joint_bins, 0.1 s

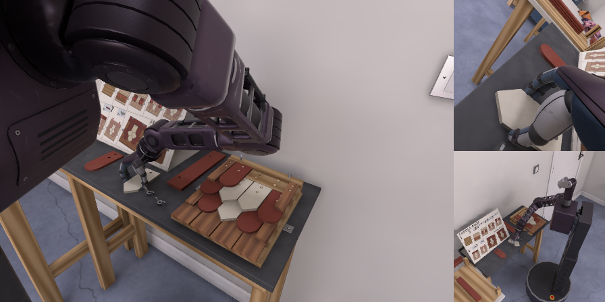R joints 51 26 -92 95 48 -38 6, 397 59 12, 0 0 -100, 32 95 0, 51, tips 13 7 105, 20 70 105, 5 71 105, -8 34 53, -17 33 47. Torso joints 767. Base. Camera -153 -272 475, 86 11 -50, 16 -98 6

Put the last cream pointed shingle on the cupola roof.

128 128 128 128 128 128 128 114 128 128 128 128 128 129 128 128 128 128 128 128 128 128 128 128 128 128 128
